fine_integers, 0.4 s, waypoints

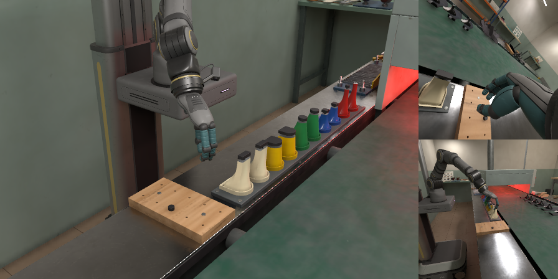R 486 -376 882, 0 0 -100, 86 -52 0, 20, tips 13 24 104, 20 57 105, 5 56 105. Base. Camera 966 -959 1277, -56 70 -44, 78 62 0
48597,-37601,88245,-27340,-15413,-37,1991,1300,2398,10424,1989,5681,10545,539,5615,10529,0,0,0

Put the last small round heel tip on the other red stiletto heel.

46958,-45363,82627,-28936,-12241,32,2153,1313,2242,10462,1970,5723,10556,535,5625,10561,4,-10,-1
